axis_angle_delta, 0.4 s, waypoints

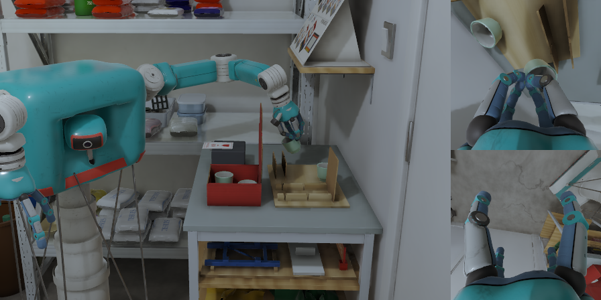R 407 -436 174, 0 0 -100, 0 100 0, 126, tips 0 -73 123, 72 0 123, 0 72 123, -72 0 123. L 458 532 125, 24 32 -91, -54 -74 -40, 1, tips 0 6 123, 8 0 123, 0 -9 122, -6 0 122. Base. Camera 1211 -907 608, -55 77 -31, 81 58 0

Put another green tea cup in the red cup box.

right position: 0.0 -0.1 0.0; rotation: 0.05 -1.00 0.05 0.1
left position: -6.1 -4.6 6.7; rotation: -0.51 -0.02 0.86 27.2; gripper: 0.0; thumb: 0.0 -2.7 -2.2; index: -3.6 0.0 -3.3; middle: 0.0 3.5 -3.2; ring: 3.4 0.0 -3.3
